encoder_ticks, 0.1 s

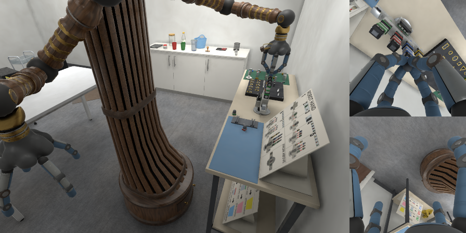R joints -13 -52 75 128 51 -102 -129, 50 -639 981, 0 0 -100, 0 100 0, 195, tips 0 -110 179, 109 0 179, 0 109 179, -109 0 179. L joints 68 76 -98 102 74 -85 37, 640 416 1039, 0 1 -100, -100 -1 0, 11, tips 0 13 178, 16 0 178, 0 -17 178, -18 0 178. Torso joints 505. Base. Camera 581 -784 1448, -37 74 -56, 90 43 -3
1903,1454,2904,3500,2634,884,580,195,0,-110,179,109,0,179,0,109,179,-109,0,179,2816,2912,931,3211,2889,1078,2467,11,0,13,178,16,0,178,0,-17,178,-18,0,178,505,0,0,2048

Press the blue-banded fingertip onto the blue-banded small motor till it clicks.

1903,1454,2904,3500,2633,884,580,195,0,-110,179,109,0,179,0,109,179,-109,0,179,2816,2903,925,3204,2880,1084,2464,0,0,-12,159,-24,0,148,0,20,150,20,0,149,505,0,0,2048
